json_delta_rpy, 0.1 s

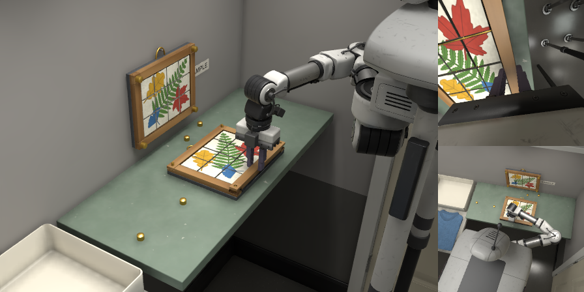R 542 25 48, 0 0 -100, -100 -7 0, 23. Base. Camera -57 1033 827, 50 -69 -53, -81 -59 2

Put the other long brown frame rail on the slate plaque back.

{"arm": {"position": {"x": 0.0, "y": 0.0, "z": -2.5}, "grip": 0.12}}
